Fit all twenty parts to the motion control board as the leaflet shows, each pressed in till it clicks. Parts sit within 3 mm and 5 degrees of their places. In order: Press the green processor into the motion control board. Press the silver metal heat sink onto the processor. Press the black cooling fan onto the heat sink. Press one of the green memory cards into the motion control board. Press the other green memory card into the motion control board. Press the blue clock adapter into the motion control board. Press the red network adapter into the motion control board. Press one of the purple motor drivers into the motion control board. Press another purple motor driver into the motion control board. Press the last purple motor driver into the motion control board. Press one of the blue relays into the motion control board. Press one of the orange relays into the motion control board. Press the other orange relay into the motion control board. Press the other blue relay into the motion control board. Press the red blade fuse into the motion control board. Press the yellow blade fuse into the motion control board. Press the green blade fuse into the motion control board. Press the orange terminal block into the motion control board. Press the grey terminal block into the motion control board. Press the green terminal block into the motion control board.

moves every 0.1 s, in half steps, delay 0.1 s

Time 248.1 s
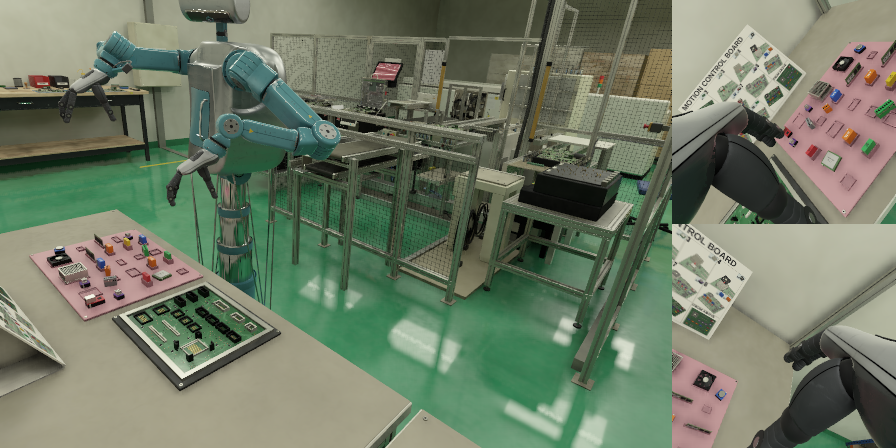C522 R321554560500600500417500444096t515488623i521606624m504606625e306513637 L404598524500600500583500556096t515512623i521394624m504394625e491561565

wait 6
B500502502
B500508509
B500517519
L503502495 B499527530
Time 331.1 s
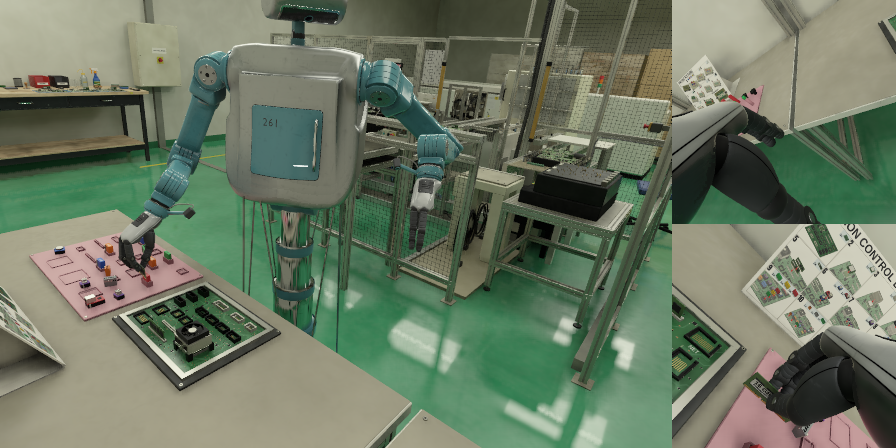C522 R379633488496600497433496426000t515540624i523554625m506553625e381584579 L552598480500600500520500598096t515512623i521394624m504394625e585561569

R570502421
R569502420
R569504420e547506416
R572508421499498498500e526494410
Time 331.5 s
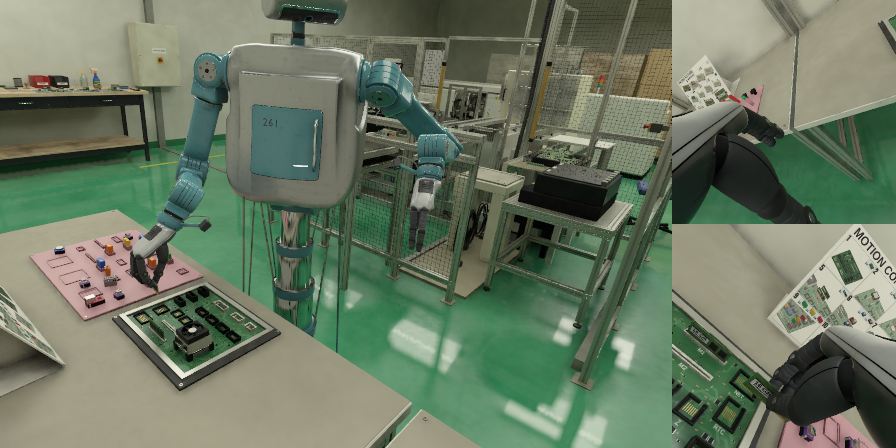C522 R395634468496600498433496426000t515540624i523554625m506553625e392589561 L552598480500600500520500598096t515512623i521394624m504394625e585561569

R566516425t499514495i499492497e513484410
R552532439e519484427
R537544457
R521544479
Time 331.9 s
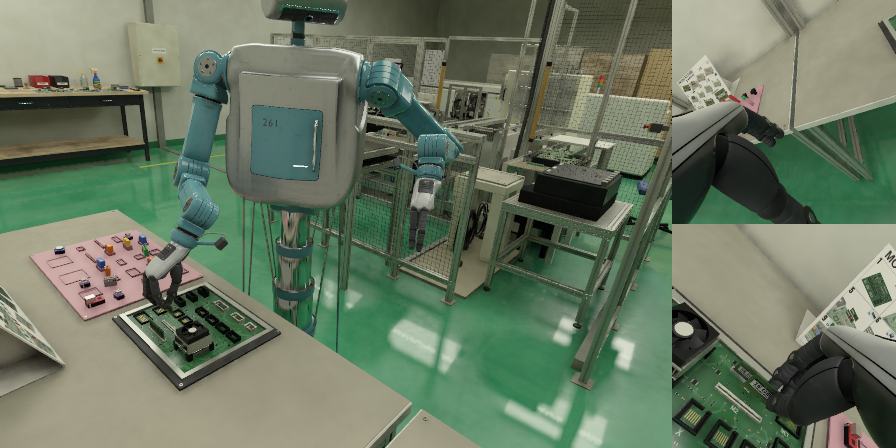C522 R408639454497600498433496426000t515540624i524553625m506553625e398587543 L552598479500600500520500598096t515512623i521394624m504394625e585561569

R506538494
R500522500
hold
R500500500
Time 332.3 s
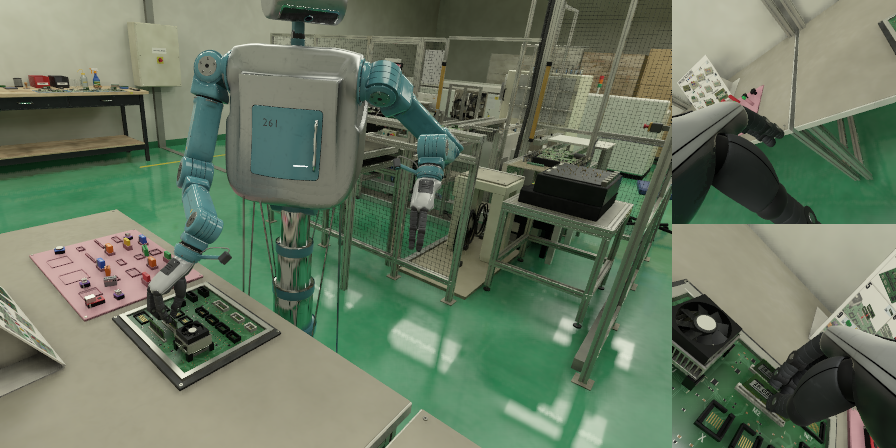C522 R410645452497600497433496426000t515540624i524553625m506553625e401586540 L552598480500600500520500598096t515512623i521394624m504394625e585561569

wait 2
R498502501
R498504501499502503500
R501508502
R503510501
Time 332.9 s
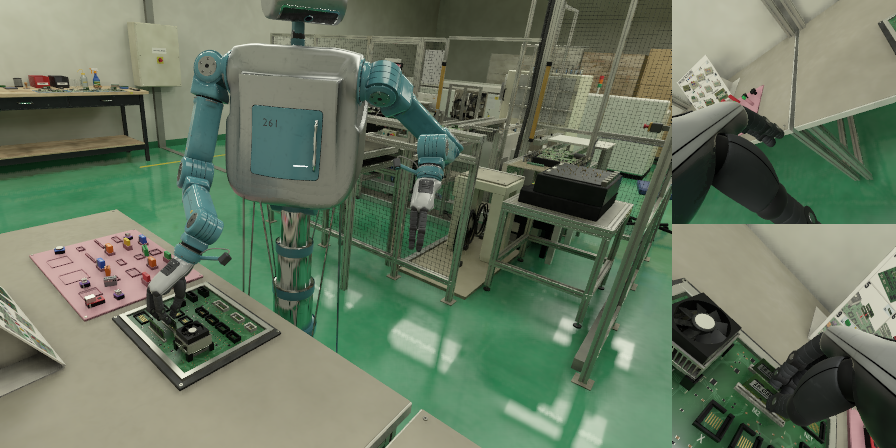C522 R409646452496600497433495426000t515540624i524553625m506553625e402586540 L552598480500600500520500598096t515512623i521394624m504394625e585561569

R500510500t500515494
R499508498
hold
hold
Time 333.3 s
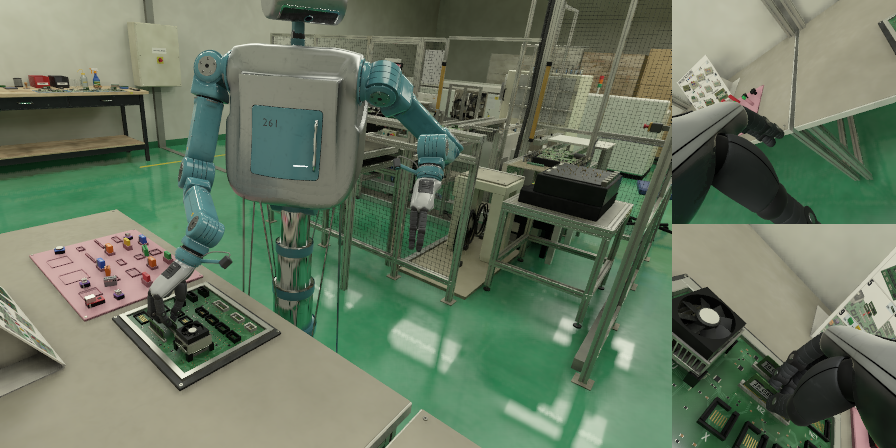C522 R410648452496600497433495426000t515540624i524553625m506553625e402586539 L552598480500600500520500598096t515512623i521394624m504394625e585561569

hold
hold
hold
R499502503
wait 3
R498506501t502524489i497489494m499487493
R499508503t503531485i496485493m499484491
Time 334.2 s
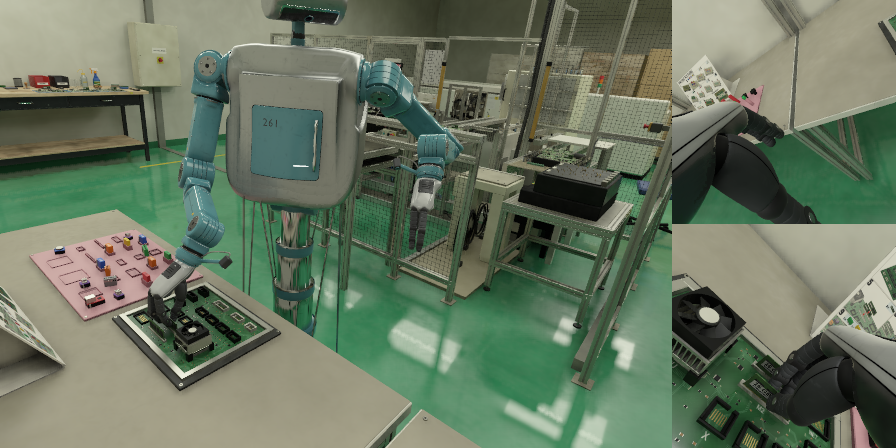C522 R410648452496600497433495426000t515540624i524553625m506553625e402586540 L552598480500600500520500598096t515512623i521394624m504394625e585561569

R499514503t504531484i496485493
R499522504i497485493
R499528504i498484492
R497532505t505532483i497485493m499484491
